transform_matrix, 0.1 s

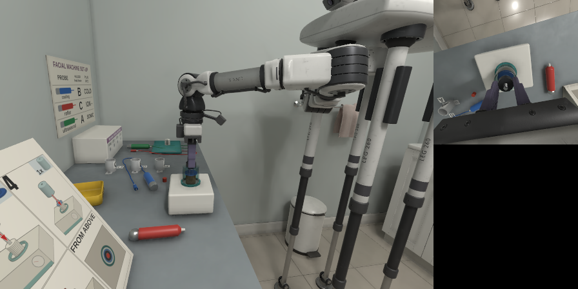R 724 101 141, 0 0 -100, 4 100 0, 30. Base. Camera 791 715 367, -22 -94 -26, -98 21 5
matrix: -0.999 0.041 -0.002 0.724 0.041 0.999 -0.003 0.101 0.002 -0.003 -1.000 0.141; gripper: 0.030
base: 0.000 0.000 0.000

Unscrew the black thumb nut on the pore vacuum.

matrix: -0.897 -0.441 -0.008 0.724 -0.441 0.897 0.001 0.101 0.007 0.005 -1.000 0.141; gripper: 0.000
